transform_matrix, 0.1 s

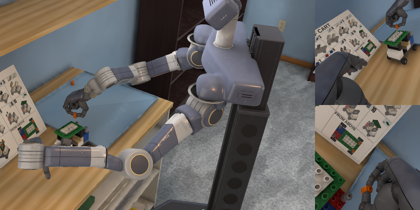R 557 -29 106, 2 -1 -100, 96 -28 3, 4, tips 17 33 106, 18 59 108, 7 45 62, -10 41 57, -22 42 51. L 583 336 171, -11 -34 -94, -50 83 -24, 96, tips 15 12 123, 21 -106 124, 4 -106 125, -13 -107 122, -28 -104 102. Base. Camera 258 1388 1098, -1 -85 -53, -99 -5 11
right matrix: 0.282 0.959 0.024 0.557 0.960 -0.281 -0.009 -0.029 -0.002 0.026 -1.000 0.106; gripper: 0.004; thumb: 0.017 0.033 0.106; index: 0.018 0.059 0.108; middle: 0.007 0.045 0.062; ring: -0.010 0.041 0.057; little: -0.022 0.042 0.051
left matrix: -0.861 -0.497 -0.110 0.583 -0.439 0.834 -0.335 0.336 0.258 -0.240 -0.936 0.171; gripper: 0.096; thumb: 0.015 0.012 0.123; index: 0.021 -0.106 0.124; middle: 0.004 -0.106 0.125; ring: -0.013 -0.107 0.122; little: -0.028 -0.104 0.102
base: 0.000 0.000 0.000

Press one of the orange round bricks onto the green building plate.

right matrix: 0.315 0.949 0.018 0.570 0.949 -0.315 -0.019 0.010 -0.012 0.023 -1.000 0.130; gripper: 0.000; thumb: 0.017 0.037 0.104; index: 0.019 0.052 0.105; ring: -0.010 0.043 0.056; little: -0.021 0.041 0.051
left matrix: -0.861 -0.497 -0.110 0.583 -0.439 0.834 -0.335 0.337 0.259 -0.240 -0.936 0.170
